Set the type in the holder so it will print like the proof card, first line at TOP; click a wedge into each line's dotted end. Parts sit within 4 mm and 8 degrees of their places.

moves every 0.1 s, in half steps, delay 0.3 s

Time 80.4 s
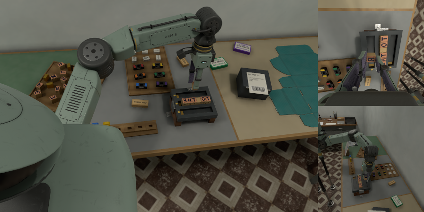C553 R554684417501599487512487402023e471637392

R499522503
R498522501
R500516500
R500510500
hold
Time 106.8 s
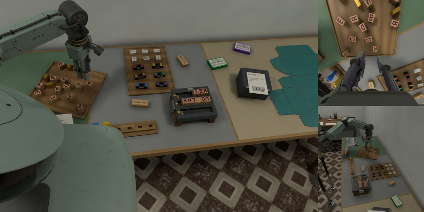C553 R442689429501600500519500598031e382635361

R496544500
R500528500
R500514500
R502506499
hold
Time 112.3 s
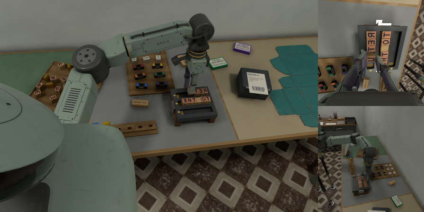C553 R548689416502599486515486402023e462647396

R502502499
R502506499
R502508499
R501510502
R501508502
R499508503503500501500
R500508500507500501500
R501508497512500500500
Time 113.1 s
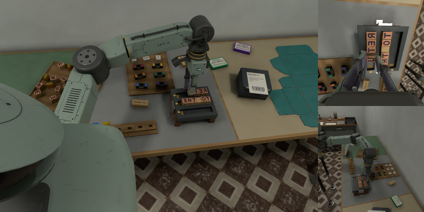C553 R548691416502599486516486402023e462648396

R503510496515500503500
R503510496517500502500
R503508496513500502510
R499504498505500502504
hold
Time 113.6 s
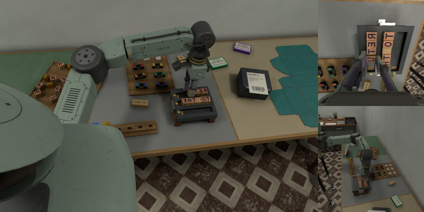C553 R548693415501600496516496401023e461647396

hold
R500498500
hold
hold
hold
R500488500e503484496
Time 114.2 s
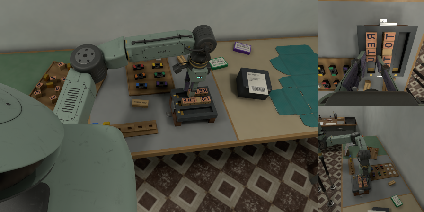C553 R548694415500600500515500401027e461646396

R497476499500498500500e500480496
R482466501500488500500
R461464504500474500503
R424476508500452500500
R393490509500432500500e394486499
R374500508500420500500e378482490
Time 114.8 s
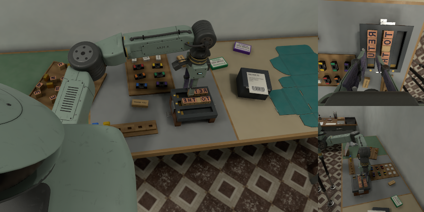C553 R546689415500600500521500402027e460643396

R365502509498414501500e370484481
R362500508498412501500e374486472
R363500510498412501500e377484461
R363500510498412501500e384484453
R362500511498410501500e385484443
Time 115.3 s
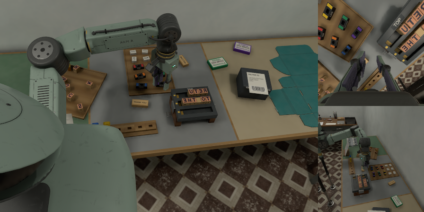C553 R513686417500600501581500442030e427639392

R363500510498412501500e397486438
R365500509498414501500e405486432
R365500509498414501500e411486426
R363500510500412500500e420486423
R366500511501414502500e431486422
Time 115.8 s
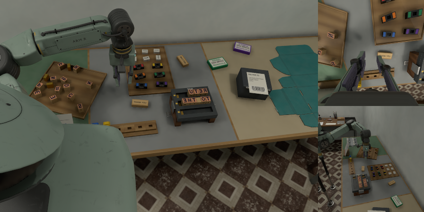C553 R481686419500600500599500510030e403635380

R365502509499414503500e441486423
R363500510498412501500e441512432
R366502511500414500500e448524440
R379512508500422500500e458518446
R396524507498432501500e469510453
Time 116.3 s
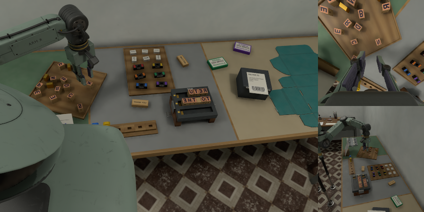C553 R445686422500600500562500578030e382632360

R429538505498454501500e482508471
R461548504501476502500e488516486
R485550502501490502500
R497544499
R503528501
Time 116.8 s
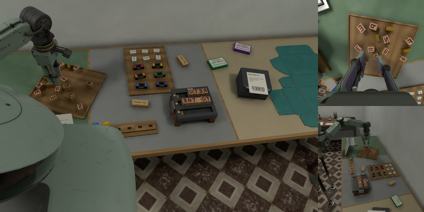C553 R419692423501600500509500600030e372637347

R501516502
hold
hold
hold
hold
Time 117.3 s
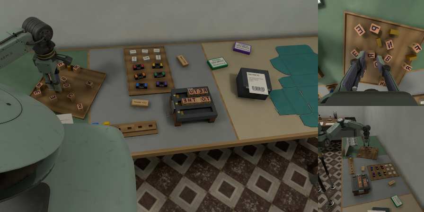C553 R418701424500600500506500600030e370641347

hold
R500508500500502500500
R499516498
R499524498500502500500
R500524500
R500520500
R500512500500500500489
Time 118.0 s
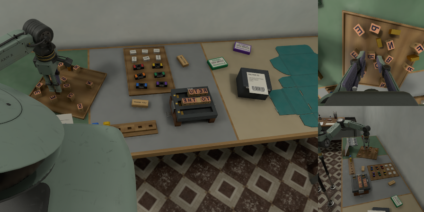C553 R418703423500600500507500600030e370643347

R500506500
hold
hold
hold
hold
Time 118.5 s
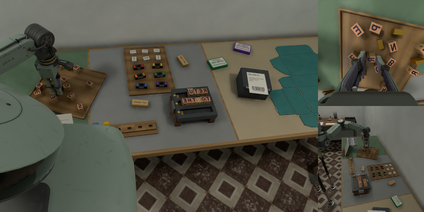C553 R418706423500600500508500600024e369644347

R500500500500500500495
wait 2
R500488500
R500472500e505478497
R509440500500506500500
R522416499500516500500
R554410498502536499500
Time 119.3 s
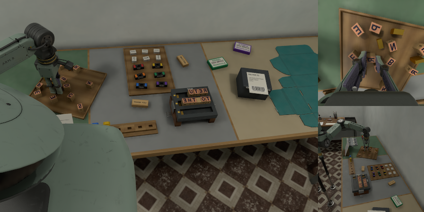C553 R418705423500600500508500600023e370644347

R584424494502556499500e527472533
R611452493503572501500e535484549
R626480492503582498500e539500561
R634496489503588496500e543514570
R632500490503588496500e550516573
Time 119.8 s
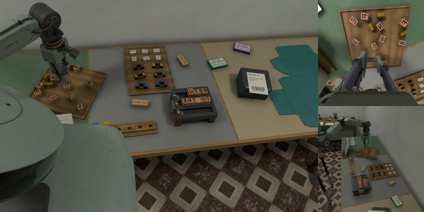C553 R431685423501600502537498593023e374636350

R632500490503588496500e558518575
R632502490502586495500e568518577
R633502492502588495500e574522575
R629500492502586495500e584520572
R628500491499586494500e590518567
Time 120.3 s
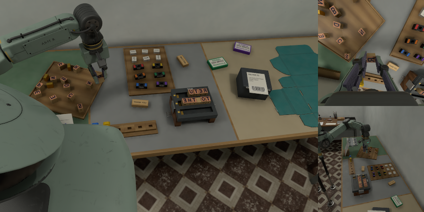C553 R465684420504600502592495538023e387637368

R629500490499586494500e599518562
R629500490500586496500e609518556
R634500489500588496500e620516550
R628500491498586497500e623514539
R628500491497586495500e628512529
